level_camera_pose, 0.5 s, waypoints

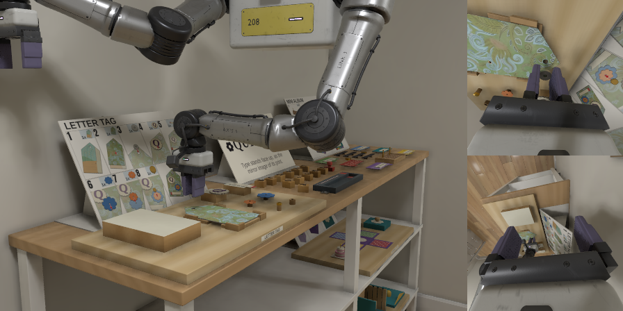R -447 -20 1013, 0 100 0, -82 0 57, 94. L -104 303 1213, 0 100 1, -82 0 57, 20. Base. Camera 384, 0 17 99, 100 0 0
R388495503500600500418500557094 L474576553500600501418500557020 B500500500

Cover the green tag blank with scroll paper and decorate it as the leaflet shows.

L474579553500600500418500557000
